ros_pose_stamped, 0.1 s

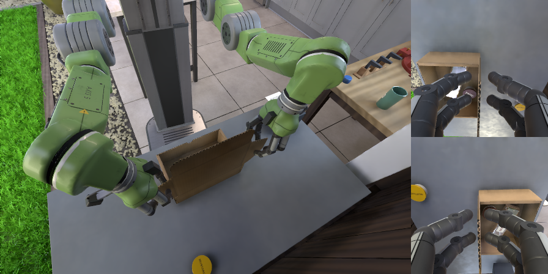R 638 -130 987, -4 25 -97, -99 -16 0, 14, tips 18 -16 146, 18 14 145, -18 14 145, -18 -13 145. L 593 162 987, 4 -25 -97, 99 15 0, 21, tips 19 19 147, 18 -19 147, -18 -18 147, -18 19 147. Base. Camera 800 -73 1449, -50 18 -85, 31 95 2
right_pose: {position: {x: 0.6384, y: -0.1296, z: 0.9873}, orientation: {x: -0.754, y: 0.644, z: 0.098, w: 0.085}}
right_gripper: {position: 0.0141}
right_thumb: {thumb_x: 0.0184, thumb_y: -0.0160, thumb_z: 0.1456}
right_index: {index_x: 0.0184, index_y: 0.0141, index_z: 0.1448}
right_middle: {middle_x: -0.0184, middle_y: 0.0141, middle_z: 0.1448}
right_ring: {ring_x: -0.0184, ring_y: -0.0133, ring_z: 0.1451}
left_pose: {position: {x: 0.5934, y: 0.1622, z: 0.9868}, orientation: {x: 0.645, y: 0.754, z: -0.084, w: 0.096}}
left_gripper: {position: 0.0213}
left_thumb: {thumb_x: 0.0189, thumb_y: 0.0188, thumb_z: 0.1468}
left_index: {index_x: 0.0184, index_y: -0.0185, index_z: 0.1468}
left_middle: {middle_x: -0.0184, middle_y: -0.0185, middle_z: 0.1470}
left_ring: {ring_x: -0.0184, ring_y: 0.0186, ring_z: 0.1468}
base: {forward: 0.0000, left: 0.0000, turn_left: 0.000}

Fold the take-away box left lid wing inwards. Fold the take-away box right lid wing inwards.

right_pose: {position: {x: 0.6386, y: -0.1297, z: 0.9872}, orientation: {x: -0.754, y: 0.644, z: 0.098, w: 0.085}}
right_gripper: {position: 0.0226}
right_thumb: {thumb_x: 0.0184, thumb_y: -0.0193, thumb_z: 0.1464}
right_index: {index_x: 0.0184, index_y: 0.0192, index_z: 0.1463}
right_middle: {middle_x: -0.0184, middle_y: 0.0192, middle_z: 0.1463}
right_ring: {ring_x: -0.0184, ring_y: -0.0191, ring_z: 0.1463}
left_pose: {position: {x: 0.5937, y: 0.1624, z: 0.9868}, orientation: {x: 0.645, y: 0.754, z: -0.084, w: 0.096}}
left_gripper: {position: 0.0211}
left_thumb: {thumb_x: 0.0189, thumb_y: 0.0189, thumb_z: 0.1470}
left_index: {index_x: 0.0184, index_y: -0.0186, index_z: 0.1470}
left_middle: {middle_x: -0.0184, middle_y: -0.0191, middle_z: 0.1473}
left_ring: {ring_x: -0.0184, ring_y: 0.0193, ring_z: 0.1471}
